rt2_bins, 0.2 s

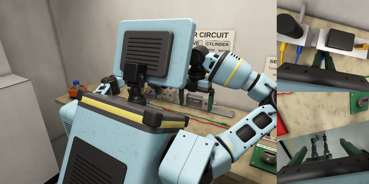R 337 -137 266, 0 0 -100, 0 -100 0, 110. L 736 303 75, 39 0 -92, 0 -100 0, 14. Base. Camera -347 -402 647, 71 59 -40, 61 -79 -7

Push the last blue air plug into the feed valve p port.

0 128 128 128 128 128 128 0 126 128 128 128 128 128 255 128 128 128
